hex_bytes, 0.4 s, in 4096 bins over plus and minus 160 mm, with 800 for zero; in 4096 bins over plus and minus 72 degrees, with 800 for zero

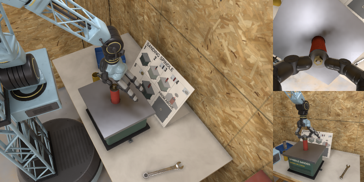R -83 864 647, 0 100 0, 89 0 -45, 22, tips 0 -24 157, 30 124 157, 0 21 160, -30 124 157. Camera 1183, 2 81 58, 100 -2 0

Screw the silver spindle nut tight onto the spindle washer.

8097F87FE8027FE390DB2800800800800800800800800800800800800
